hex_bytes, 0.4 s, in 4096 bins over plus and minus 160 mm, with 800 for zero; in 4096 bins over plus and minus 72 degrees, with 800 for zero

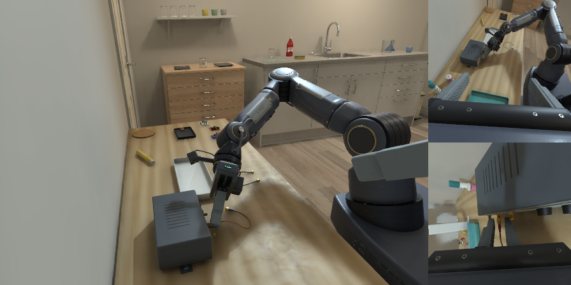R -9 386 470, -22 53 -82, -15 81 57, 17. L 175 99 210, -27 56 78, 92 -8 37, 110. Camera 431, -1 39 92, 100 3 0

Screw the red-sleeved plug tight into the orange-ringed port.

7F07ED81053C7F36B0D797F57FD7F2800800800000
